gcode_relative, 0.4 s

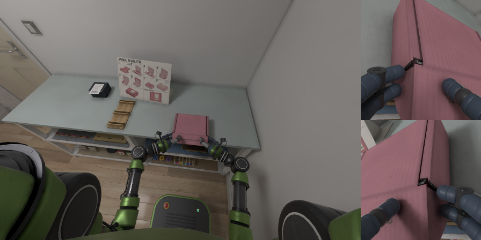R 492 -103 856, 78 41 -47, 17 -87 -47, 42, tips 0 -32 145, 12 26 146, -12 28 146. L 492 96 856, 79 -41 -46, -17 -87 47, 42, tips 0 32 145, 12 -26 146, -12 -28 146. Base. Head 7 54. Camera 101 9 1586, 58 7 -81, 12 -99 0

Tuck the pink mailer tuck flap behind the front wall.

T1 G91 G1 X-0.8 Y0.1 Z4.9
T1 M100 (thumb) 0.0 -2.5 0.3
T1 M100 (index) 0.0 2.3 0.0
T1 M100 (middle) 0.0 1.5 0.5
T2 G91 G1 X-0.3 Y0.2 Z5.6 A0.0 B0.0 C0.0 S41.9
T2 M100 (thumb) 0.0 3.4 0.9
T2 M100 (index) 0.0 -3.6 -0.1
T2 M100 (middle) 0.0 -2.4 0.3
